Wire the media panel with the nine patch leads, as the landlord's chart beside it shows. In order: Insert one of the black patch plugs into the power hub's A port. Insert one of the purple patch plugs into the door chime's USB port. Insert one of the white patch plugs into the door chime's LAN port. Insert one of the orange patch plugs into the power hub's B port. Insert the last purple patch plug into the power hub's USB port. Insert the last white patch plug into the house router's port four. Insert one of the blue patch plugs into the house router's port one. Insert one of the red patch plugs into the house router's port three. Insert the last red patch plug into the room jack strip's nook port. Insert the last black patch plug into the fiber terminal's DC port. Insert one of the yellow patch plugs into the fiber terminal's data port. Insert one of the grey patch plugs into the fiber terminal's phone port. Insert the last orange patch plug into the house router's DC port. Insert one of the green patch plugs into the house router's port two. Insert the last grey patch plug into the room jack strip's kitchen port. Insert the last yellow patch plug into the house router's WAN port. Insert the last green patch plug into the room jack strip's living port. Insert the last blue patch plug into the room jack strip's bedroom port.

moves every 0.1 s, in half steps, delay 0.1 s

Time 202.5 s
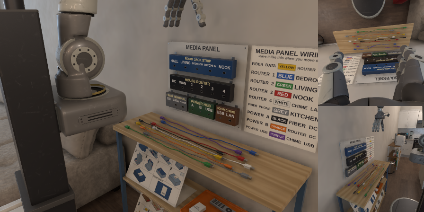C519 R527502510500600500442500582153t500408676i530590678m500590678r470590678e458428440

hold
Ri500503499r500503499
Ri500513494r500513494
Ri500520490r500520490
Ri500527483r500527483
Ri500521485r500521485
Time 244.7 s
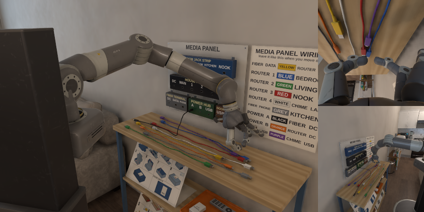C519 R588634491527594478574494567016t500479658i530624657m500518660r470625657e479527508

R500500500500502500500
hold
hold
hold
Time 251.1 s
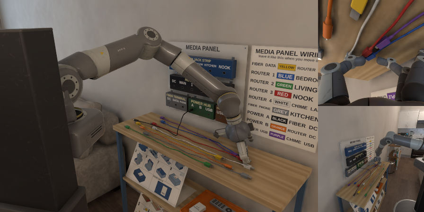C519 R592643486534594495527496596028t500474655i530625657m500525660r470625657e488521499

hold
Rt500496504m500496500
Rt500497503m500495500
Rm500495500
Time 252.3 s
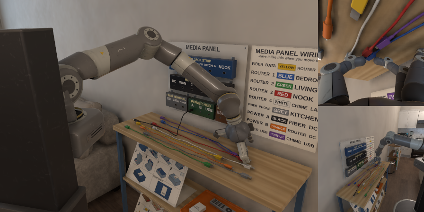C519 R592643486534594495527495596019t500475654i530620661m500516659r470620661e488521499

Ri500491507m500496499r500492506
Rt500502502r500492505
Ri500493505m500495498r500492505
Rt500503502r500492505
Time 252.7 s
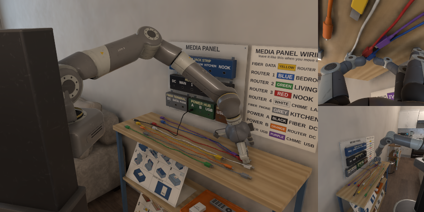C519 R592643486535594495527495596017t500475655i530614666m500516660r470609668e488521499

Rr500493504
Rt500503501m500494497r500494504
R498516505t500505500i500496503m500490495r500494503
R498514505t500506500r500494503
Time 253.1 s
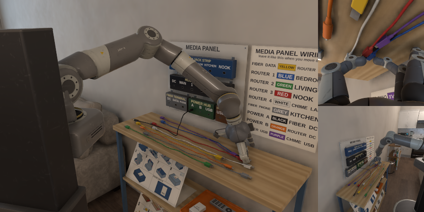C519 R592643486535594496527494596016t500476655i530613667m500515660r470601673e488520499

R498506505i500496503m500489495r500495503
R497496503
R499486503t500505500m500489494r500498501e497484497
R500478500m500491495r500499500e497482497
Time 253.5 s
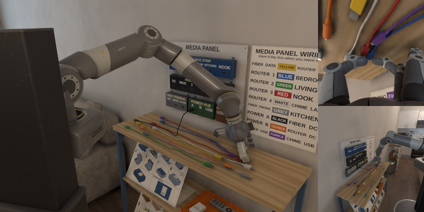C519 R591642487534594496527494596007t500480655i530610669m500510658r470596676e488520499

R500474500t500504500m500495499
R498478501t500504500m500496500
R500486500t500503503i500516487m500502505r500530481
Rt500504502
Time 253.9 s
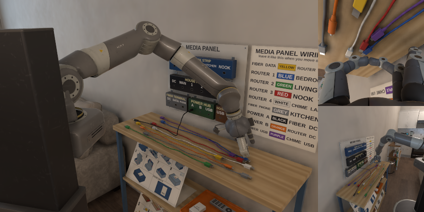C519 R591637487534594496527495596000t500484656i530609669m500504656r470597675e487516499

Rt500505501
R497500503500504500500t500497500i500505496m500511501
R485496512500518500500t500493500i500505496m500512500
R476494520500530500500t500494500i500503497m500510500
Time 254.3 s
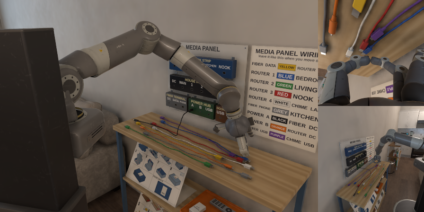C519 R591637487534594495530494595004t500485658i530622659m500511660r470624657e487516499

R473494525500532500500t500496500
R474496523500534500500i500502498
R474496523498534501500
R473496525498534501500
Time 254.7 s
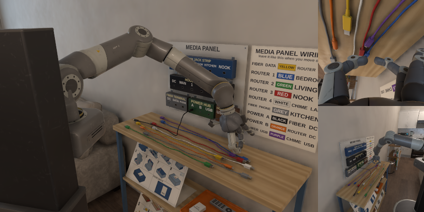C519 R585635492532594487553494585016t500480658i530622659m500518660r470625657e479520506

R473496523500534500500
R474494521500532500500
R474494521498532501500
R478496521498530501500
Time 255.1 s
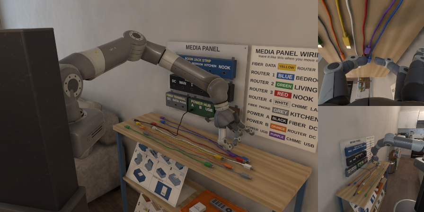C519 R579634497527594479573494568016t500479658i530623659m500519660r470625657e472524512

R484498515500522500500
R492498507500512500500
R497498503500506500500
hold
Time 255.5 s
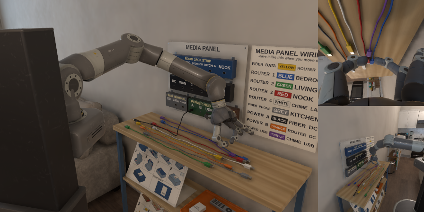C519 R576634499524594475582494557016t500479658i530623659m500519660r470625657e470527514

R498502501
hold
hold
R504522494500496500500
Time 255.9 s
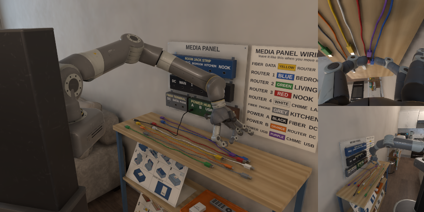C519 R576634500524594475582494557016t500479658i530623659m500519660r470625657e470527514

R508546486500492500500
R506550487500492500500
R502536495
R500522500
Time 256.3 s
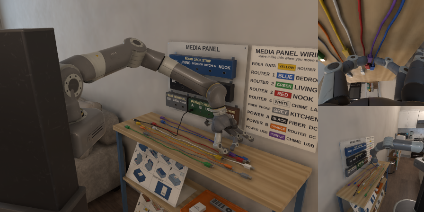C519 R577642498525594476579495561016t500479658i530623659m500519660r470625657e472531514

R500512500
R500506500
hold
hold
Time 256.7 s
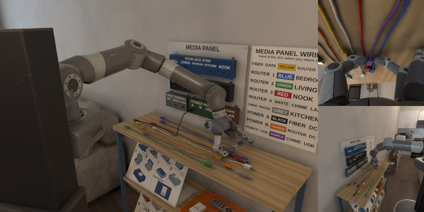C519 R577644498525594476579495561016t500479657i530623659m500519660r470625657e472533514

R499504503
R498504505
Rt500500501
hold
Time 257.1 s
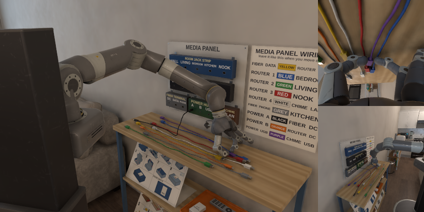C519 R577644498525594476579495561016t500479657i530623659m500519660r470625657e472533514

Rt500499502
hold
Rt500503501i500502498m500496500
Rt500504500m500495500
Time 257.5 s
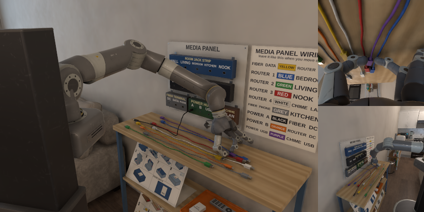C519 R577644498525594476579495561016t500480658i530623659m500518660r470625657e472533514

Rt500501500m500495500
Rt500498500m500495500
Rt500499500m500499499
Rt500506498i500501499m500491495r500498502
